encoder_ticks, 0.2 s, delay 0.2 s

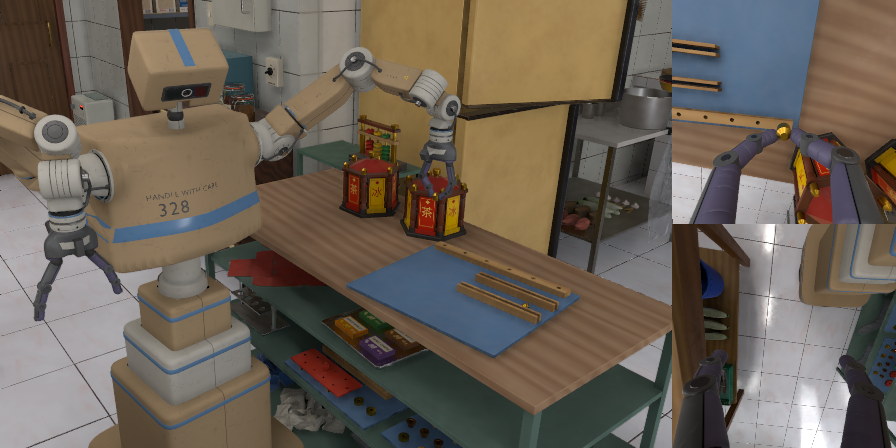R joints -5 139 19 129 -58 38 64, 292 -373 189, 0 0 -100, 0 100 0, 126, tips 0 -74 146, 0 74 147. L joints -26 139 6 74 -69 48 109, 376 564 197, 0 0 -100, -98 -18 0, 11, tips 0 14 145, 0 -14 146. Torso joints 376. Base. Camera 1397 -768 790, -67 64 -38, 68 73 1
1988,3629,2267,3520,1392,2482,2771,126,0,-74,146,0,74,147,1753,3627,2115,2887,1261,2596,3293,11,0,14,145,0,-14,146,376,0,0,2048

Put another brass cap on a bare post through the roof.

1991,3628,2267,3522,1392,2483,2772,126,0,-74,146,0,74,147,1891,3567,1989,2925,1227,2570,3187,0,0,7,143,0,-3,142,375,0,0,2048
